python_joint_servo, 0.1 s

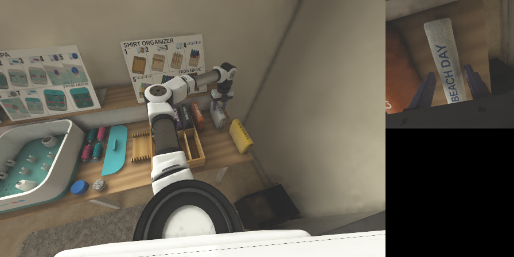R joints -19 94 95 77 85 87 113, 810 -200 117, 0 1 -100, 16 -99 -1, 50. Torso joints 637. Base. Camera 245 -5 643, 62 -4 -78, -7 -100 0
arm.servo_j([-0.331, 1.644, 1.656, 1.351, 1.485, 1.514, 1.972])
arm.gripper.move(0.050)
torso.move(0.637)
base.move(0.000, 0.000, 0.000)

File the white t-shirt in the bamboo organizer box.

arm.servo_j([-0.331, 1.620, 1.676, 1.354, 1.507, 1.486, 1.969])
